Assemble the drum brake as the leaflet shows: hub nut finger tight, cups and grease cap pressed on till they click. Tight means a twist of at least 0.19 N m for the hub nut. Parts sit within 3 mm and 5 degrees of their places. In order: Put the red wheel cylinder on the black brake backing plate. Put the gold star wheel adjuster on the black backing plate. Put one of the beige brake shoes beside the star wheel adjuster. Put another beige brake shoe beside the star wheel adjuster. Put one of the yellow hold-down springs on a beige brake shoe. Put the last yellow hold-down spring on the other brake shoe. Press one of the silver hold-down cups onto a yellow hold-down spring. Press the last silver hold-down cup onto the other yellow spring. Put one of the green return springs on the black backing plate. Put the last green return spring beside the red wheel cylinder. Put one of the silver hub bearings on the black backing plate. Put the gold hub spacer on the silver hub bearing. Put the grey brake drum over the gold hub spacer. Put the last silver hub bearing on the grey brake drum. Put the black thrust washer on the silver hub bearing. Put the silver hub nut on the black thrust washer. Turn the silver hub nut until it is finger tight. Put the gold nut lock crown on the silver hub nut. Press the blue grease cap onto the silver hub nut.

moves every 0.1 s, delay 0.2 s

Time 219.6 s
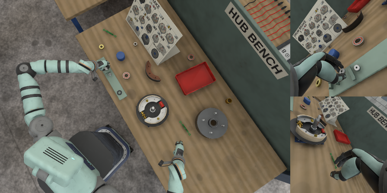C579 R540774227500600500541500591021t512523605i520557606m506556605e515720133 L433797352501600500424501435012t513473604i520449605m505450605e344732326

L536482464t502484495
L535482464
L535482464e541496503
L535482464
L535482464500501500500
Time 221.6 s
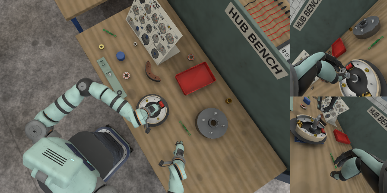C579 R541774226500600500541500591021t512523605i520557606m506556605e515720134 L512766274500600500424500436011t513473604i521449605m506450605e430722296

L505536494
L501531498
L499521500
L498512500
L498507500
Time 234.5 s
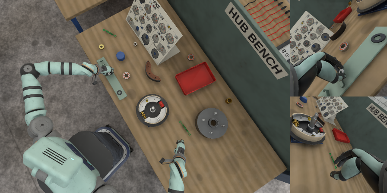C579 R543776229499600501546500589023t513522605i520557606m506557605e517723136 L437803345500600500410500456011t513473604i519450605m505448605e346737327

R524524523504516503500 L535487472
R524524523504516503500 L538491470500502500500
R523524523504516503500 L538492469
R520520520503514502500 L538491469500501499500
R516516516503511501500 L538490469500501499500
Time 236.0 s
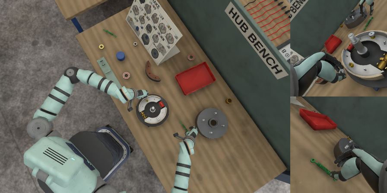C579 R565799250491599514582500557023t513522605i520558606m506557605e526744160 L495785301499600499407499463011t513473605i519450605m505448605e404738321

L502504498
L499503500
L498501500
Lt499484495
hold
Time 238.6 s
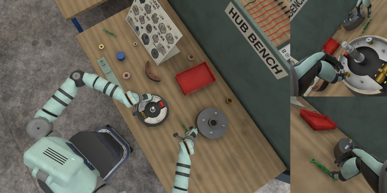C579 R564798250491599514582500557023t513522605i520558606m506557605e526744160 L500787297500600502407500464011t511473604i519450605m505448605e409739318

L499502499502500500500
L499504499
L498505499
L498506500
L498506500
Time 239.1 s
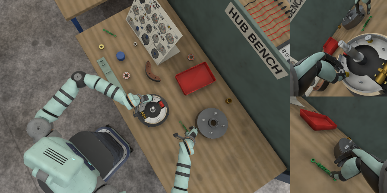C579 R564798250491599514582500557023t513522605i520558606m506557605e526744160 L501789297499600506407501463011t513473605i519450605m505449605e411740317

L498506499
L498505499
L498504499
Lt500485495
hold
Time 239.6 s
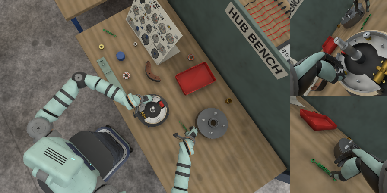C579 R564798250491599514582500557023t513522605i520558606m506557605e526744160 L500792297499600506407501463011t513473604i519450604m505448605e411742316

hold
L498498500
L498494500
hold
hold
hold
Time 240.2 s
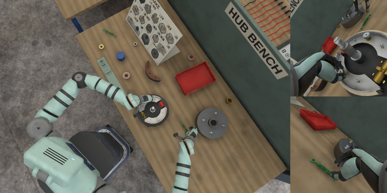C579 R565799250490599514582500557023t513522605i520558606m506557605e526744160 L501792297499600506407501463011t513473604i519450604m505448605e411741317

L498496499t500492498i500503499m500506498
Lt500501500i500501500m500501500
Li500499500m500499500
Lt500501500i500498500m500499500
Lt500502500i500498500m500498499
Lt500503500i500497500m500498499
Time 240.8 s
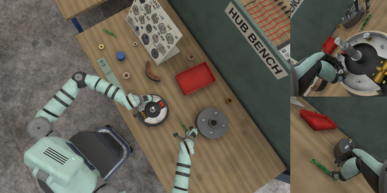C579 R564798250491599514582500557023t513522605i520558606m506557605e526743160 L500791297499600506407501463014t513474605i520450605m505446606e411741317

Lt500505500i500494500m500495499
hold
Lm501498500
hold
hold
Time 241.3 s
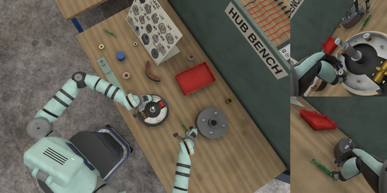C579 R564798250491599514582500557023t513522605i520558606m506557605e526744160 L500791297499600506407501463024t512479605i520443605m505441605e411741317

hold
R499506500 L494489502
R499514500 L487480506500501500500
R499516500500500500500 L473478512
R498515500 L459481517499502500500i500499500
R497512500 L452483520498502500500
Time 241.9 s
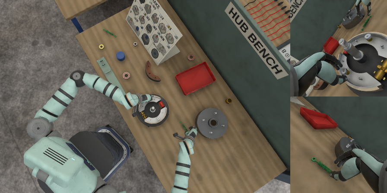C579 R565802250490599514582500557023t513522605i520558606m506557605e526745161 L498787298499600506407501464025t512479605i520442605m505441605e408739318

R498508500t500504500i500496500m500497500 L451482522498502500500e451486517
R499504499t500506500i500493500m500495500 L451483522498502501500
Rt500506500 L451482521499502501500
Rt500506499i500493499m500495500 L451482521499502501500
Rt500506499i500493499m500495500 L452483521498502501500
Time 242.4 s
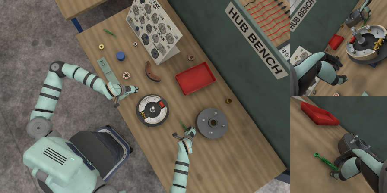C579 R564808250490599514582500557018t513524605i520554606m506555605e526749161 L474778309500600504406501467026t512480605i520441605m505441605e383732328

Ri500494500m500495500 L452483521498502501500
Rt499500500i499499500m500499500 L452483521498502501500
Rt500505499i499498499m499499499 L453482521499502500500
Rt501509497i498496498m499497498 L457484519499502500500
Rt502512496i499495498m499496498 L467487514
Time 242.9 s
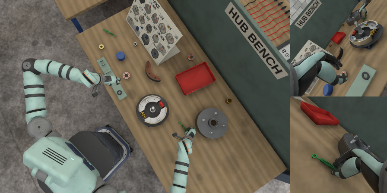C579 R564808250490599514582500557009t512528605i521548606m506550605e526749161 L446768322500600501404501471026t512480605i520441605m506441605e347722326

L478491510499501501500
Ri499493497m500495498 L488495505
hold
Ri498493498
hold
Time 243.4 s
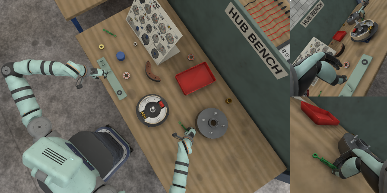C579 R564808250490599514582500557007t513529604i520548605m505549605e526749161 L433764328500600500404500473026t512480605i520441605m506441605e336719321

hold
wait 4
R500499499 L500499499
hold
hold
R499488499
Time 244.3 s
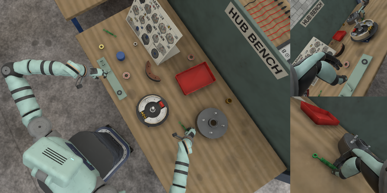C579 R564808250490599514582500557007t513529604i520548606m505549605e526749161 L433764327500600500404500473026t512480605i520441605m506441605e337719321

R499476499
R500468499
R499464499
R495463501
R490462503
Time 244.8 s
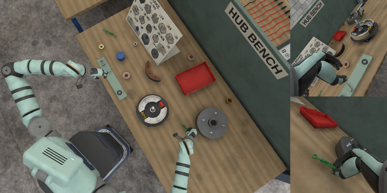C579 R565800250490599514582500557007t513529604i520548606m505549605e526745160 L433764327500600500404500473026t512480605i520441605m506441605e337719321

R481464506
R472468509500501501500
R463474513
R456478515500502500500t500511497m500496499
R453481516
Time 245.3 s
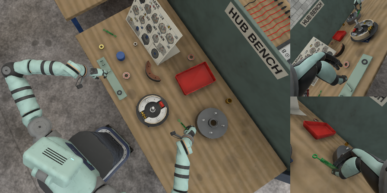C579 R557782253490598514582500557007t513529604i520548606m505549605e526736160 L433764327500600500404500473026t512480605i520441605m506441605e337719321

R453481517500501500500e502491520
R454481516500502500500e501488525
R453482516
R453484516500501501500
R454490515500502501500
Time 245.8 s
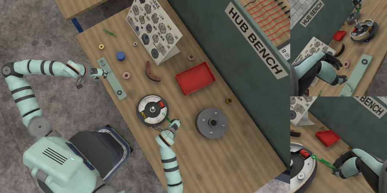C579 R532771262491599515584499554007t512529605i520548606m506550605e527731168 L433764328500600500404500473026t512480605i520441605m506441605e337719321

R456499515
R460510514500501500500
R469523510
R479532506t502511497m499495498
R488535503
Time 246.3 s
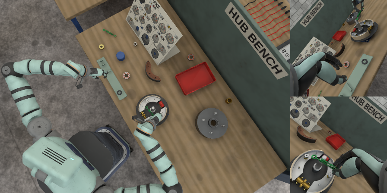C579 R506771272492599515586499551007t512529605i520548606m506550605e526730188 L433764328500600500404500473026t512480605i520441605m506441605e337719321

R494532501
R497524499500501500500
R499516499
R499509499
R500504499
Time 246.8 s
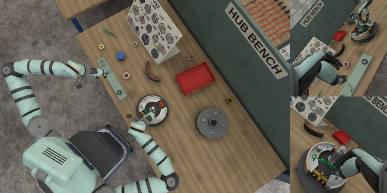C579 R502787274492599515586500550007t512529605i520548606m505550605e525738192 L433764328500600500404500473026t512480605i520441605m506441605e337719321

hold
hold
hold
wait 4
R500499498500501500500
R500499498500502500500
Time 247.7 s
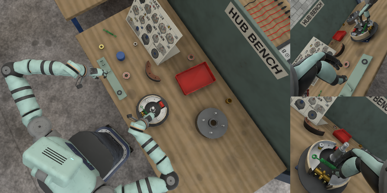C579 R502790274492599515586500550007t512529605i520548606m505550605e525740192 L433764328500600500404500473026t512480605i520441605m506441605e337719321

R499499499501503500500
R499499499501503500500
R500500499500503500500
R500500499500503500500
R500499499501503500500
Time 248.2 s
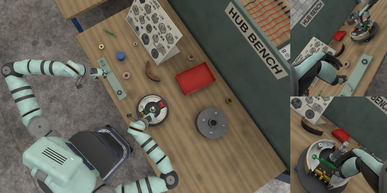C579 R502790274492598516589499547007t512529605i520548606m505550605e525740192 L433764328500600500404500473026t512480605i520441605m506441605e337719321

R500500498501503500500
R499502498500503500500
R499504499500502500500
R500505499
R500506499
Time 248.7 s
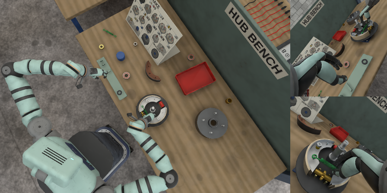C579 R502792274493598517591499541007t512529605i520548606m505550605e524741194 L433764328500600500404500473026t512480605i520441605m506441605e337719321

hold
Rt503511496
R500499498
hold
hold
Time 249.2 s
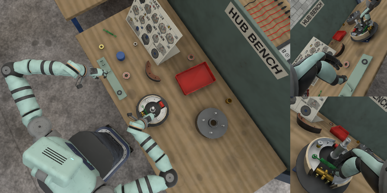C579 R502794274493598517591499541007t512529605i520548606m505549605e524742194 L433764328500600500404500473026t512480605i520441605m506441605e337719321

hold
Rt501506499i500497499m500498499
Rt500500501i500499500m500499500
Rt500499500i500501500m500501500
Rt500499499i499502500m500502500
Rt500499499i499503500m500503500
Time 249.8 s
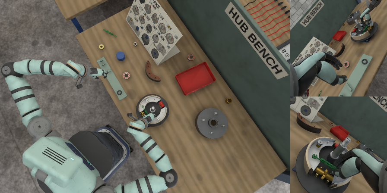C579 R502794274493598517591499541009t512528605i520548606m505550606e524743194 L433764328500600500404500473026t512480605i520441605m506441605e337719321

Rt500498500i500503500m500503500
Rt500497500i500504500
Rt500498500
hold
Rt501500500
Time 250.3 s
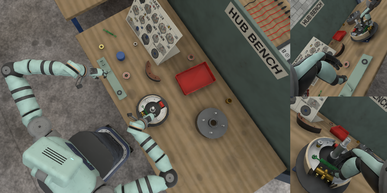C579 R502794274493598517591499541015t512525605i519553606m505553606e524743194 L433764328500600500404500473026t512480605i520441605m506441605e337719321

hold
Ri501499499
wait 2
R500488499 L502502510499497500500
R501478497500499500500 L505506524498494499500
R505476491499493499500 L507509537497491499500
R510479484498487499500 L508511546496488498500
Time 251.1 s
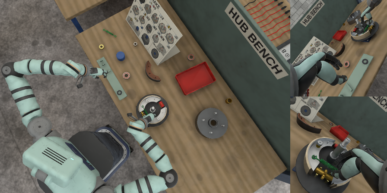C579 R502791273493598517591499541016t513525605i520553605m505554606e524740193 L434765331500600499405500470026t512480605i520441605m506441605e338720322

R513482479497485499500 L510512549496487498500
R513483478497484498500 L510512550497486498500
R513483479497484498500 L510513550497486497500
R513483479497484498500 L509513550497486497500e525513508
R513483479498484498500 L508512549498487497500
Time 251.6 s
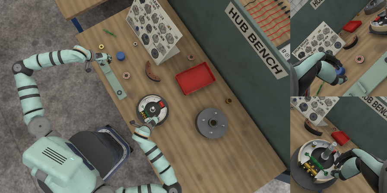C579 R508781264493599511578499563016t513525605i520553605m505554606e527734176 L439772357504599491414499449026t512480605i520441605m506441605e348728327

R513483478498483498500 L508511546499488497500
R513484478497483498500 L507508535499490498500
R513484479498484498500 L504505523500493498500
R512484478498484498500 L502502511
R512484478498484497500 L500499503501499500500
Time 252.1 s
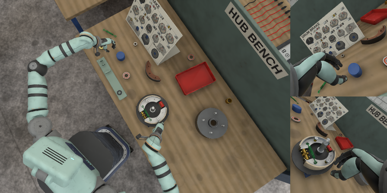C579 R515772253495600504554499584016t513525605i520553605m505554606e526727157 L444778380511598486426499433026t512480605i520441605m506441605e361734330

R512484480498485497500
R511486482498486498500
R508489486499489498500
R505492490500493498500
R502495495500496499500
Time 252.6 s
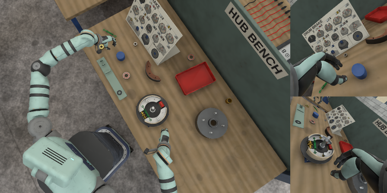C579 R522765242499600500529500596016t513525605i520553605m505554606e521722145 L444779382512598487427500431026t512480605i520441605m506441605e362734330

hold
hold
hold
B507499505
B518498513
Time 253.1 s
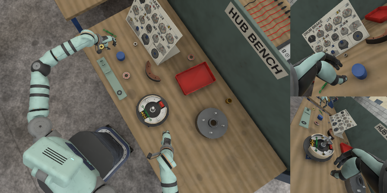C579 R523763241500600501524499597016t513525605i520553605m505554606e520721143 L444779382512599487427500431026t512480605i520441605m506441605e362734330

B530497522
B540497529
B548497535
B554496539
B556496541
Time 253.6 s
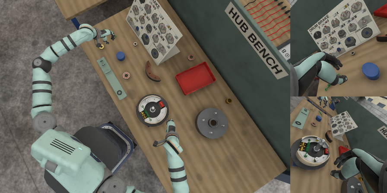C579 R532764264500600500516500599016t513525605i520553605m505554606e538722167 L441779398513599488434500425026t512480605i520441605m506441605e364734338

B554496539
B550496536
L498497497 B542497531
B533498524
B521498516
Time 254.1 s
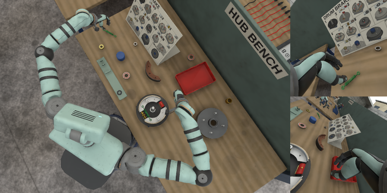C579 R542764302500600500501500600016t513525605i520553605m505554606e561721206 L433779422514599490445499416026t512480605i520441605m506441605e363734351

B509499507
hold
hold
hold
hold
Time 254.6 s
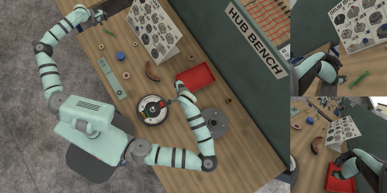C579 R542763309500600501499499600016t513525605i520553605m505554606e565721214 L430778426515599491448500415026t512480605i520441605m506441605e363734354

hold
hold
hold
hold
hold
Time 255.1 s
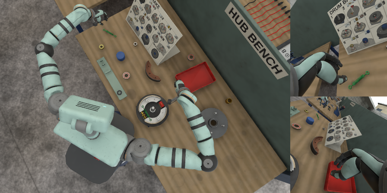C579 R543764309500600500499500600016t513525605i520553605m505554606e565721215 L430779426514599491448500415026t512480605i520441605m506441605e364734354

R508503496500502500500 L499511500t500499500i500501500m500502500
R517507493500504500500 L499524501t501496499i500500501m500501500
R526511489500506500500 L498533500t501492498i500502500m500503499
R532513486500508500500 L498535500t500499500i500499500m500500501
R533514485500508500500 L498527500t500503501i500501500m500500501
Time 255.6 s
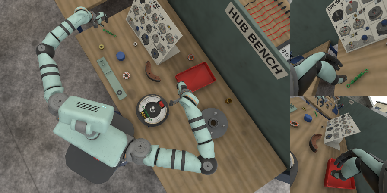C579 R548766307500600500503500600016t513525605i520553605m505554606e564721212 L430786427515598491447500415023t513477604i520441605m505442605e364737354

R531513486500507500500 L499517500501499500500
R523509489499506499500 L499510499
R515506493499504499500 L499504499t500501500
R507502496500502500500 L499501499
hold
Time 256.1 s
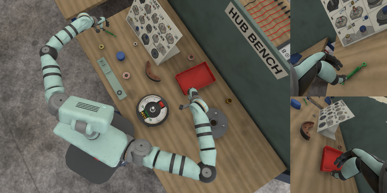C579 R564773301500600500516500599016t513525605i520553605m505554606e562720204 L430798427515599491448500414023t513479605i520443605m506442606e365743354

R500499499
hold
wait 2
L499506499
L499514499
L500516498499500499500
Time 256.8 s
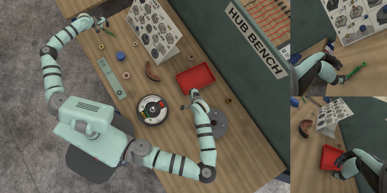C579 R564774300500600500517500599016t513525605i520553605m505554606e562720204 L429800427514599491448500414024t513479605i520443605m506442606e365744354

L500515498
L499512499
L500509499
L500504499
hold
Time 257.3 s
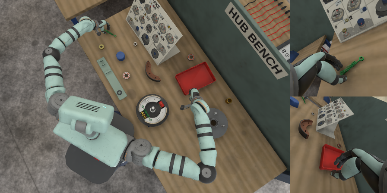C579 R564774300500600500517500599016t513525605i520553605m505554606e562720204 L429807427515598490448500415024t513479605i520443605m506443606e366748354

Lt500497500i500503500m500503500
Lt500495500i500505500m500506500
Lt500495500i500505500
R499498499 Lt500495500i500505500m500506500
Lt500496500i500505500m500506500
L499499498t500496500i500506500m500505500
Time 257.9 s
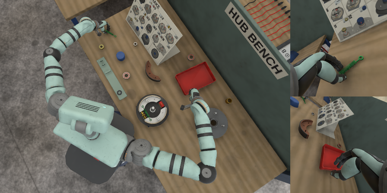C579 R564774300500600500517500599016t513525605i520553605m505554606e562720204 L430808427515598491448500414015t513475605i520447605m506447605e367749354

Lt500495500i500506500
Lt500498499i500501499m500501499
Lt500494498i499502499m499503499
Lt501490497i499504498m499505498
Lt501488496i499505498m499506498
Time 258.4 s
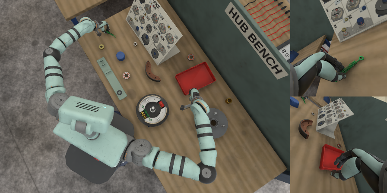C579 R564774300500600500517500599016t513525605i520553605m505554606e562720204 L430808427515598491448500414008t513472605i520452606m506452606e367749354

hold
Lt501488496i499506498
hold
hold
L499488499
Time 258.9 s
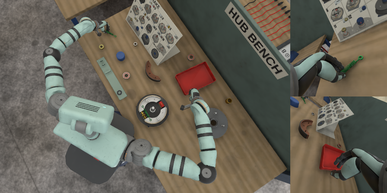C579 R564774300500600500517500599016t513525605i520553605m505554606e562720204 L430808427515598490448500415006t513471604i520452605m505452605e367749354

L499476499
L501467498
L503464494500501500500e496480500
L511469482500502500500
L519478470500503500500
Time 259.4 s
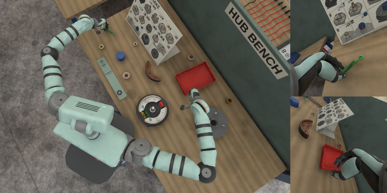C579 R564774300500600500517500599016t513525605i520553605m505554606e562719204 L430798426515598491448500415006t513471604i520452605m505452606e364742354

L524487461500504500500
L527493457500505500500
L528497456499505500500
L529497455499505500500
L529497455499505499500
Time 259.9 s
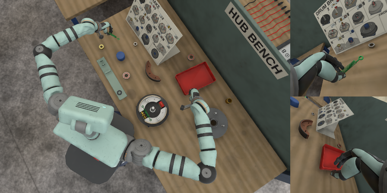C579 R564774300500600500517500599016t513525605i520553605m505554606e562719204 L440790411514599491443501418006t513471604i520452605m505452606e360737353

L528497455499505499500
L528497455499505500500
L528497455499505500500
L528497456500505500500
L529497456500505500500
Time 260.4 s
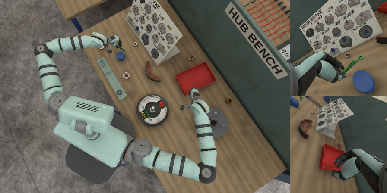C579 R564774300500600500517500599016t513525605i520553605m505554606e562720204 L456789386514598489436500423006t513471604i520452605m505452606e363736354

L528497456499505500500e525501507
L528496456499505500500
L528497456500505499500
L528497456500505499500
L527497456499505500500
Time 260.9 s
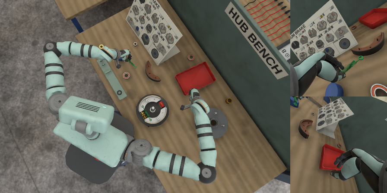C579 R564774300500600500517500599016t513525605i520553605m505554606e562720204 L471788362512598487430500429006t513471604i520452605m505452606e375737357

L527497456499505500500t500489497m500506497
L527496456500505500500
L528496456500505500500
L527497456499505499500
L527497456499505499500
